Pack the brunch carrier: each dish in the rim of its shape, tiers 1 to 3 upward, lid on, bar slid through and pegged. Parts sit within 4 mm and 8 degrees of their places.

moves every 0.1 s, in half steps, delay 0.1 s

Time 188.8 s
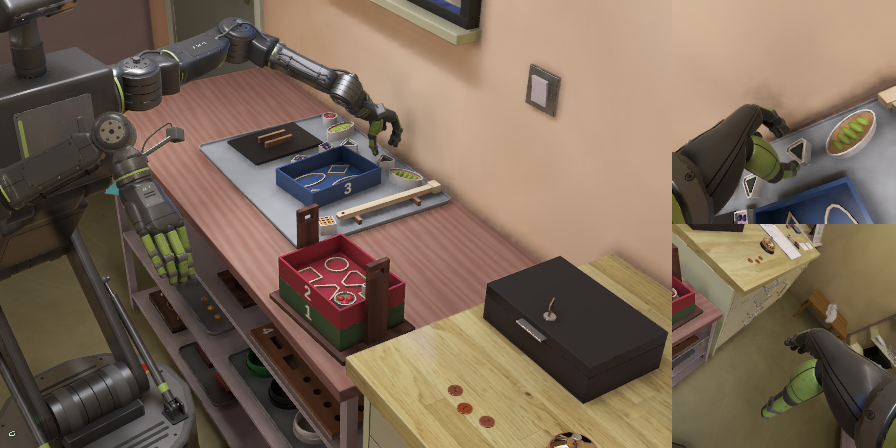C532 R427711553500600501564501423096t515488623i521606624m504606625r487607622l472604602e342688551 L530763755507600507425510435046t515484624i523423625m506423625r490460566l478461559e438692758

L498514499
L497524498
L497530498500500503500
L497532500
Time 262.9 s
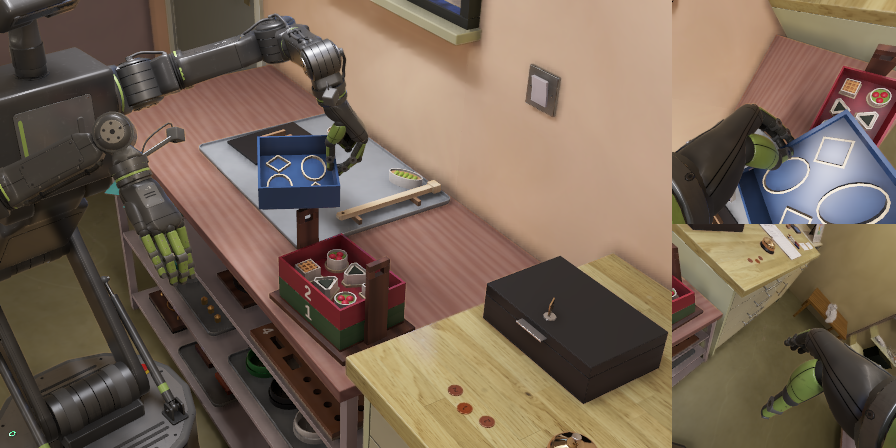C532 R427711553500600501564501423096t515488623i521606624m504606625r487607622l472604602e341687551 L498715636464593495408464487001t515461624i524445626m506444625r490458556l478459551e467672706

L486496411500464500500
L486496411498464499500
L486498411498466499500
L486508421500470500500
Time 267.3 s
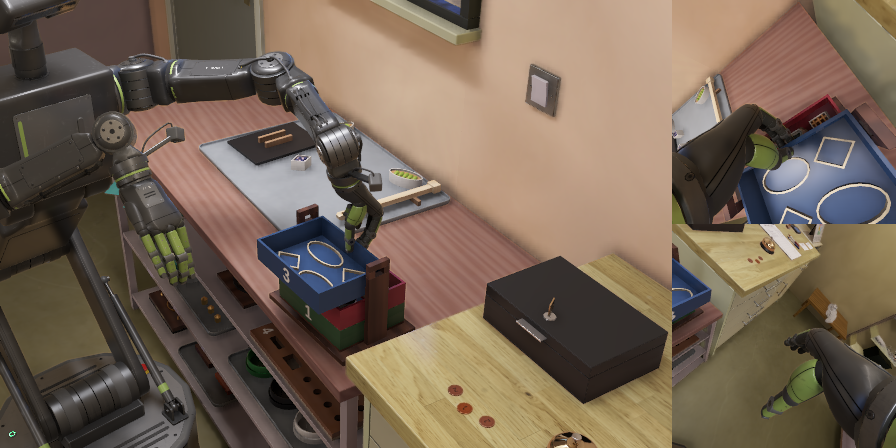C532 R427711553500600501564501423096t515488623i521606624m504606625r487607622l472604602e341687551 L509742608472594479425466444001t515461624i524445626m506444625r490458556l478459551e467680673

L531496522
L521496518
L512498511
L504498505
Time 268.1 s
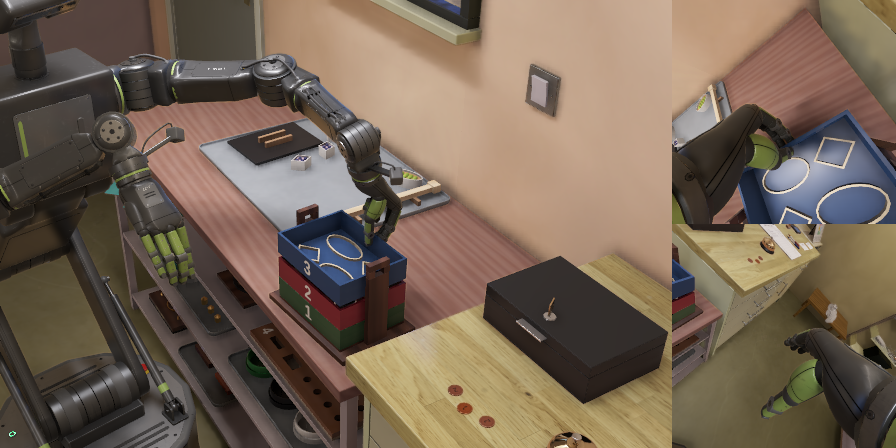C532 R427711553500600501564501423096t515488623i521606624m504606625r487607622l472604602e341687551 L517742614472594480424466444001t515461624i524445626m506444625r490458556l478459551e468682674

hold
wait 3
L497498500
L497502500i498511496m500506498r500499500
L496506502
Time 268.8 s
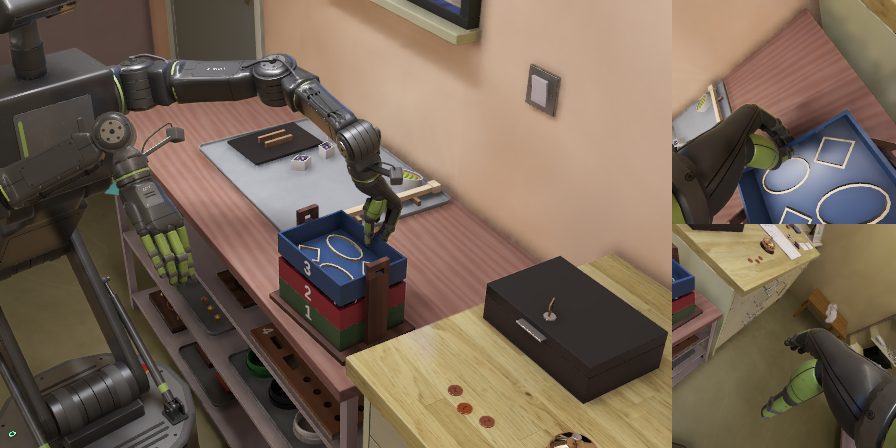C532 R427711553500600501564501423096t515488623i521606624m504606625r487607622l472604602e341687551 L517742614473594480424466444001t515461624i524445626m506444625r490458556l478459551e468682674

L498506503
L498506503
hold
L497500500
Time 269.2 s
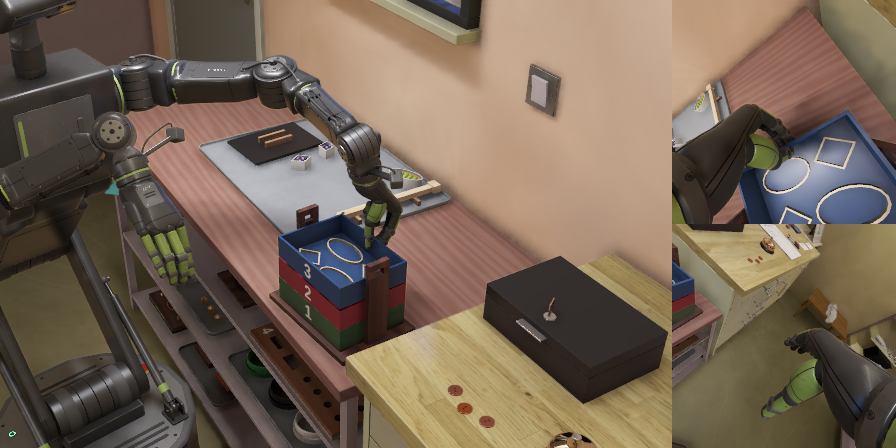C532 R427711553500600501564501423096t515488623i521606624m504606625r487607622l472604602e341687551 L517745615472594480424466444001t515461624i525445626m506444625r490457556l478459551e468683674

L497498500498500499500
hold
hold
L497498500500500500500t501488496i497508497m500504498
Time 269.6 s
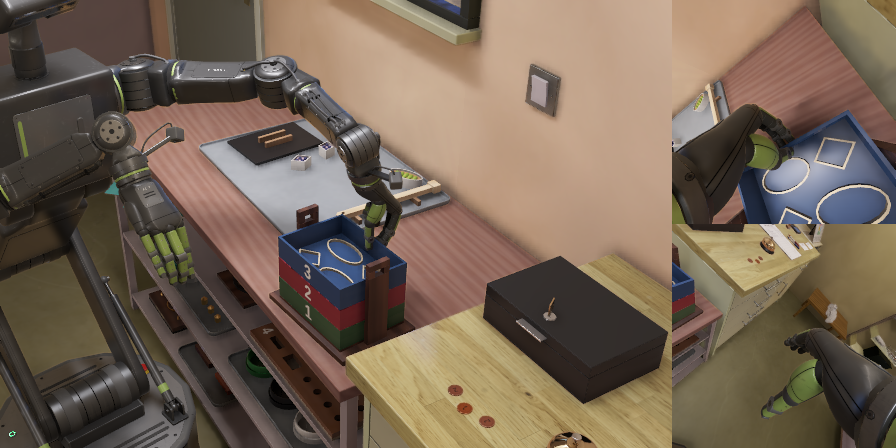C532 R427711553500600501564501423096t515488623i521606624m504606625r487607622l472604602e341687551 L517745615473594479424466444001t515461624i525445626m506444625r490457556l478459551e468683675

Lt500496499i499503499m500501499
Lt500501500i500499500m500499500
Lt500503500i501497500m500497500
Lt500503500i500496500m500496501
Lm500496500
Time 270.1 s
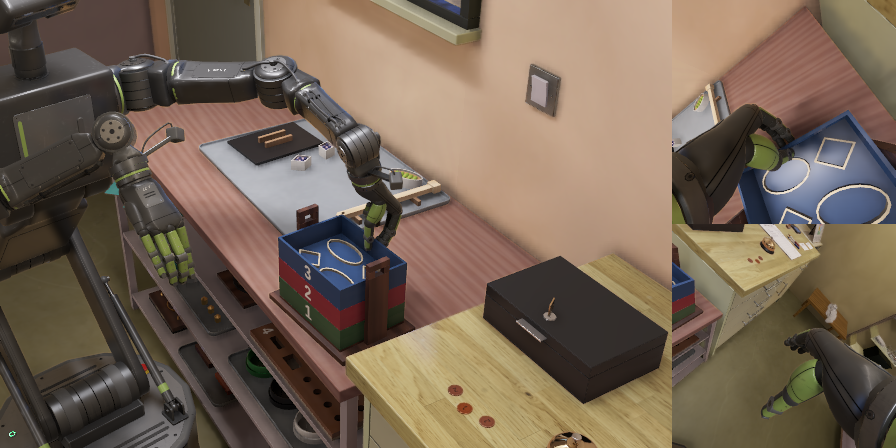C532 R427711553500600501564501423096t515488623i521606624m504606625r487607622l472604602e341687551 L517745615473594479424466444006t515464625i525443626m506443625r490457556l478459551e468683675

Li500496500m500499500r500501501l500501501
Lt500501500i500498500r500501504l501502503
Li499499500l501502505
L497490500r500501507
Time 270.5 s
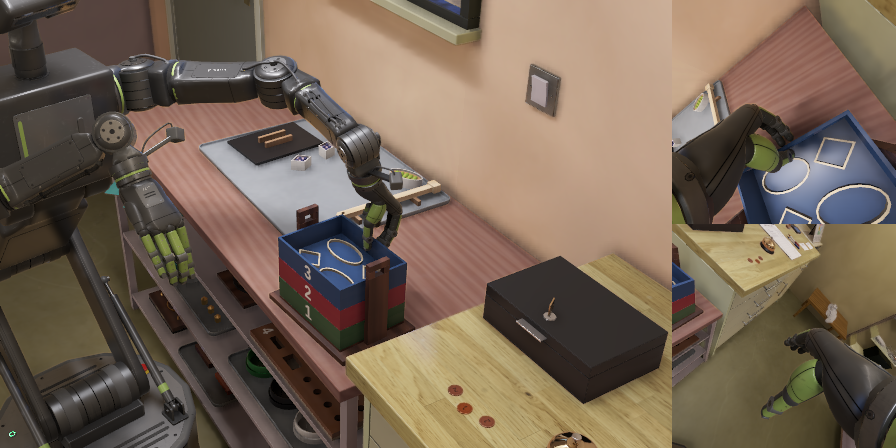C532 R427711553500600501564501423096t515488623i521606624m504606625r487607622l472604602e341687551 L517745615473594479424466444010t515465625i525439626m506441625r490459558l478460553e468683675

L497480500
L496460499r500501505l500500502e496480492
L496448499r500500502l500500502e494476491
L496452502r500500502e495480494
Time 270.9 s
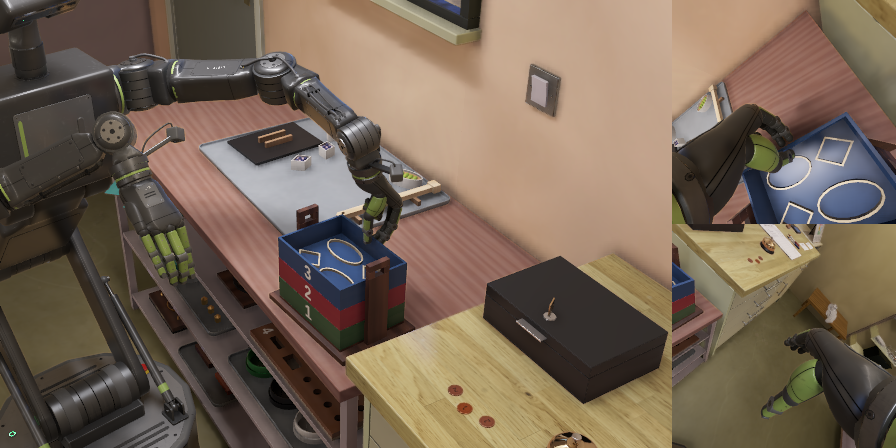C532 R427711553500600501564501423096t515488623i521606624m504606625r487607622l472604602e341687551 L517739614473594479424466444010t515466625i524440626m506441625r490460565l479461557e468681675

L496466502l500500502
L497480500
L497492500i500501499
hold
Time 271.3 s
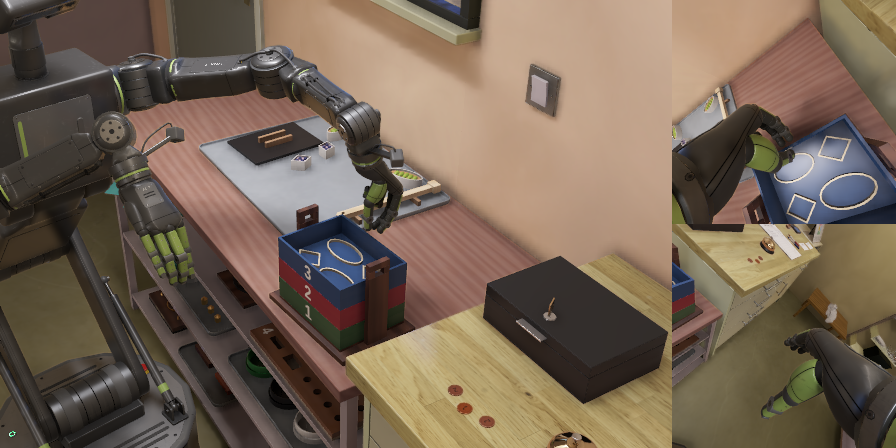C532 R427711553500600501564501423096t515488623i521606624m504606625r487607622l472604602e341687551 L517733614473594479424466444010t515466625i524440625m506441625r490459566l478461559e467678674

Ll501500501
L496498502t500506500i500494500m500494500
L493498512t500517500i500483500m500483500
L493498527503500500500
L491500550504500498500i500489500
L487504572507502498500
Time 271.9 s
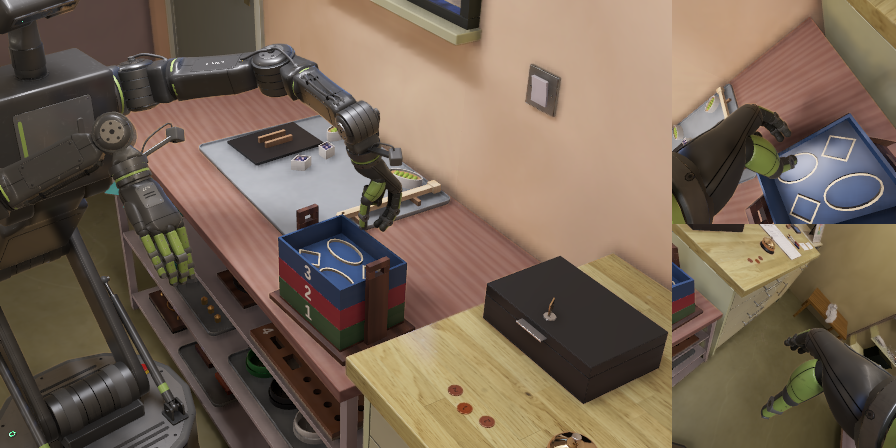C532 R427711553500600501564501423096t515488623i521606624m504606625r487607622l472604602e341687551 L517734617473594480424466444036t515478625i524427625m506427625r490459566l479461560e468677677

L485508593507504498500
L483510601507504498500e503502594
L481514605508502499500e497506592
L481516605508502499500e494514587
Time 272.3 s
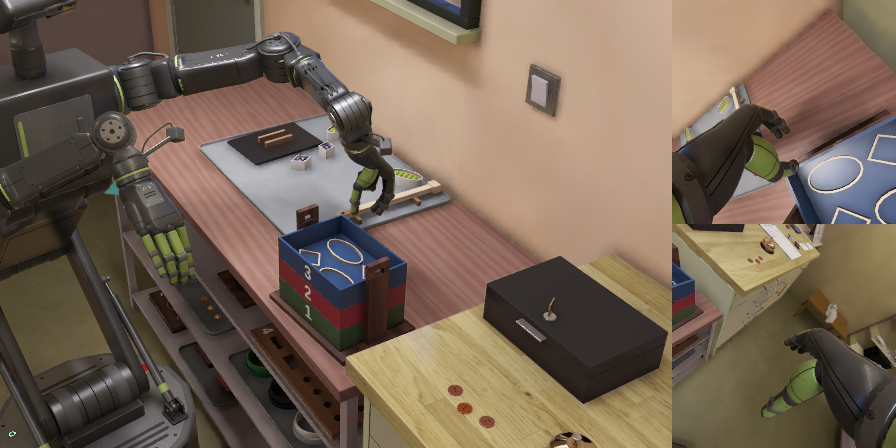C532 R427711554500600501564501423096t515488623i521606624m504606625r487607622l472604602e341687551 L514736636475596485423471444043t515483625i524424625m506424625r490459566l479461560e469678697

L482518603508502499500e487522589
L482518603508502499500e482524586
L481518605510504497500
L481518605510504497500
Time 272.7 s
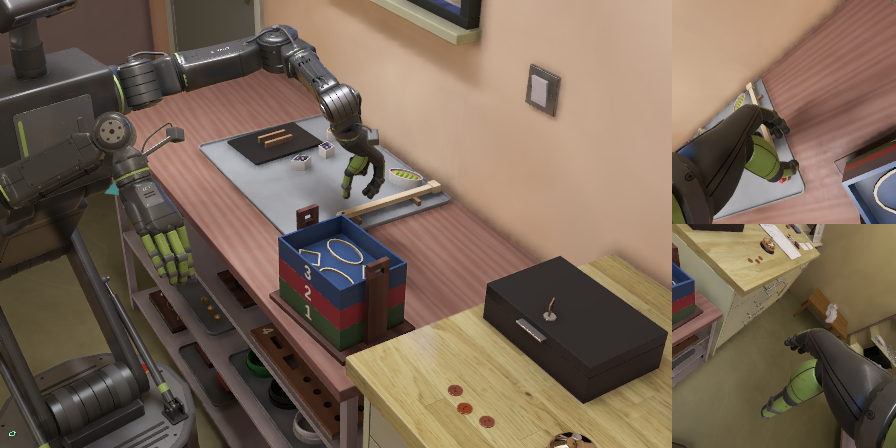C532 R427711553500600501564501423096t515488623i521606624m504606625r487607622l472604602e341687551 L510741660475597491421475443044t515483625i524424625m506424625r490459566l479461560e466682718

L483518604508502499500
L483518604508502499500
L482518603510502497500
L482518603510502497500
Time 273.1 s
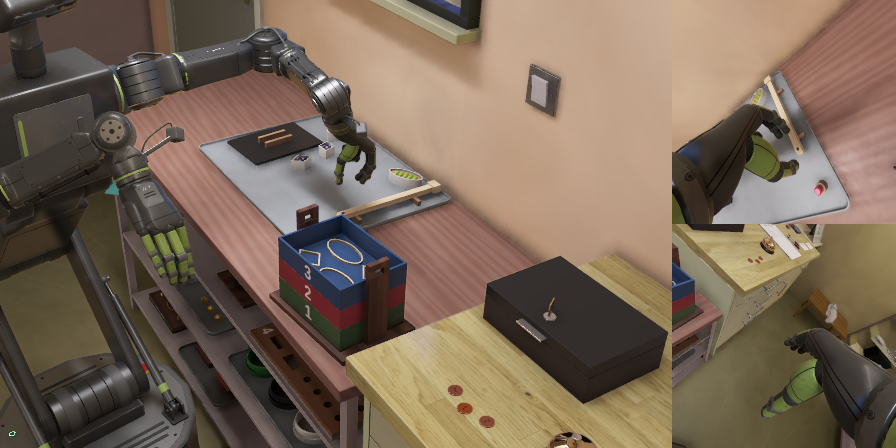C532 R427711553500600501564501423096t515488623i521606624m504606625r487607622l472604602e341687551 L507745683477597498420479444044t515483625i524424625m506424625r490459566l479461560e458690736

L482518603510502497500e445548562
L482520603510502497500
L482520603508502499500
L482518606510502497500
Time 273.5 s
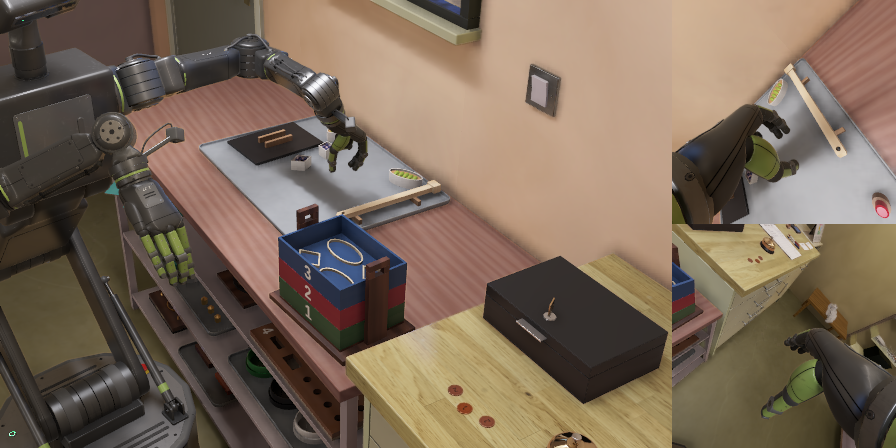C532 R427711553500600501564501423096t515488623i521606624m504606625r487607622l472604602e341688551 L503750706479598505418485444044t515483625i524424625m506424625r490459566l479461560e445701751

L483518604510502497500e430534545
L483518604510502497500e434528536
L482518603510502497500e430522535
L482518603510500497500e433516531
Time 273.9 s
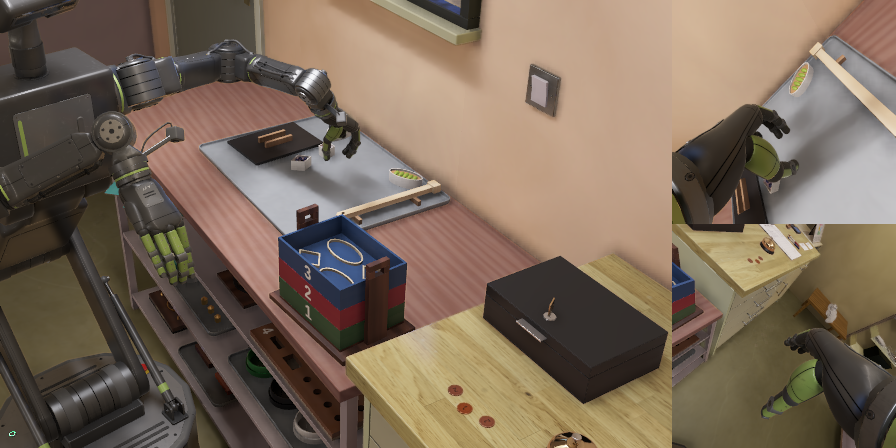C532 R427711553500600501564501423096t515488623i521606624m504606625r487607622l472604602e341687551 L500755730480597511417490445044t515483625i524424625m506424625r490459566l479461560e430708761

L483518604508500496500e434512526
L483520604508502496500e437508521
L484518600510502497500e443506518
L485516593510500497500
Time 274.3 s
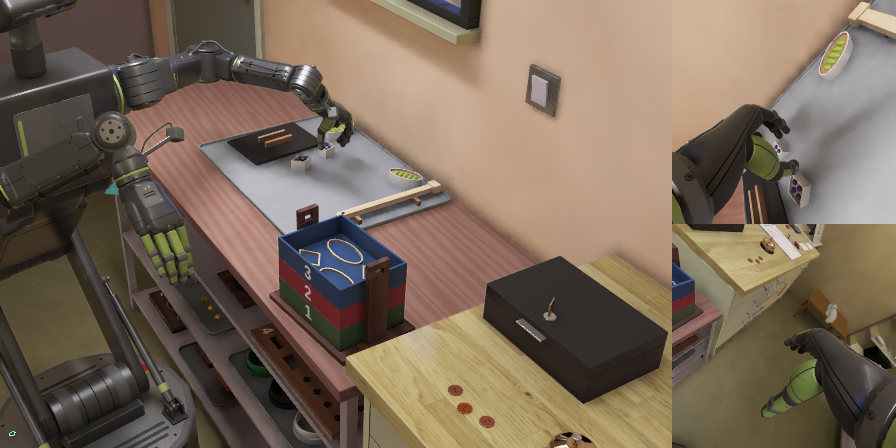C532 R427711553500600501564501423096t515488623i521606624m504606625r487607622l472604602e341687551 L496759753483597518416495446044t515483625i524424625m506424625r490459566l479461560e415711767

L486514577507500498500
L489510556504500498500
L494504532
L497500515503500500500
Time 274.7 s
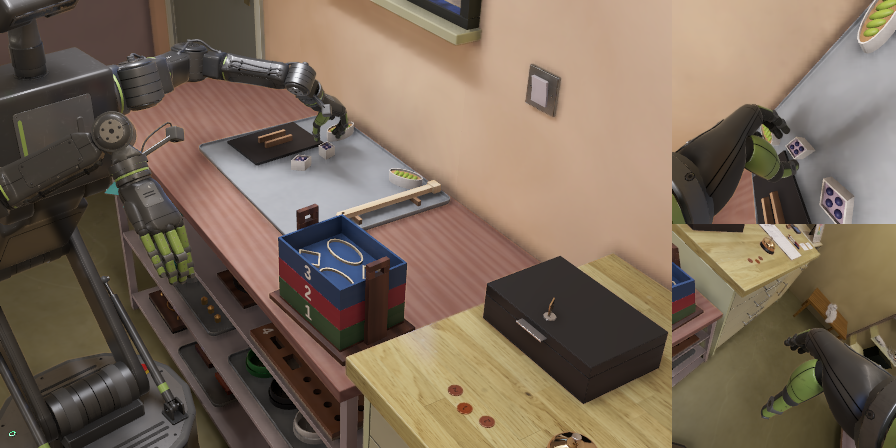C532 R427711554500600501564501423096t515488623i521606624m504606625r487607622l472604602e341687551 L493763771484596522416499446044t515483625i524424625m506424625r490459566l479461560e407711769

hold
hold
L498498499
hold
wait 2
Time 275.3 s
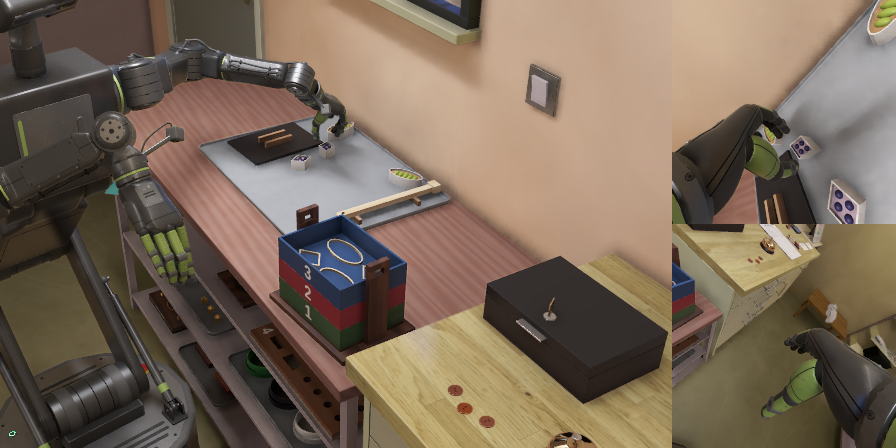C532 R427711554500600501564501423096t515488623i521606624m504606625r487607622l472604602e341687551 L493763773484596524416499446044t515483625i524424625m506424625r490459566l479461560e406711769

L500498497
hold
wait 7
L498504499
L498512499
